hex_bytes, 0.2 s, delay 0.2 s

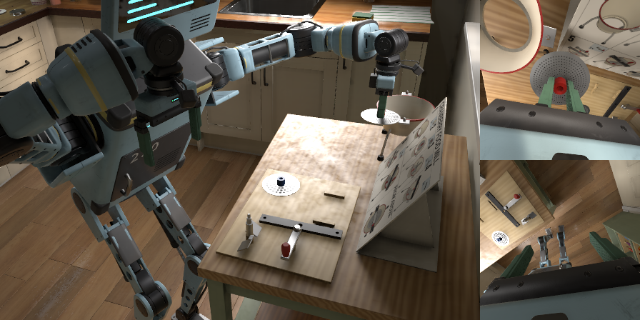R -149 464 766, 0 100 0, -67 0 -75, 110. L 398 656 1238, -3 100 -7, -32 -7 -95, 23. Base. Camera 853, -2 55 84, 100 4 0

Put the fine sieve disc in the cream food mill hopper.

8008008008008008000008F960A8038257F97FFFF9800800800
